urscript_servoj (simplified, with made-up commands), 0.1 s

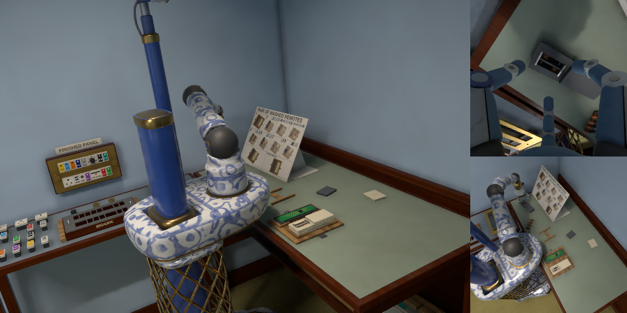R joints -79 66 -35 65 37 59 123, 343 526 64, 0 1 -100, 15 -99 -1, 74, tips 0 -45 146, 39 22 146, -39 22 147. Torso joints 584. Base. Camera -574 -1138 760, 48 81 -34, 83 -55 -13
servoj([-1.3827, 1.1494, -0.6049, 1.1353, 0.6501, 1.0298, 2.1555])
rq_move(123)
set_thumb([0.000, -0.045, 0.146])
set_index([0.039, 0.022, 0.146])
set_middle([-0.039, 0.022, 0.147])
set_torso([0.584])
set_base([0.000, 0.000, 0.0000])

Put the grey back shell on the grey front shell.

servoj([-1.3676, 1.1888, -0.5929, 1.1099, 0.6574, 1.0122, 2.1548])
rq_move(122)
set_index([0.039, 0.023, 0.146])
set_middle([-0.038, 0.023, 0.147])
set_base([0.000, 0.000, 0.0001])
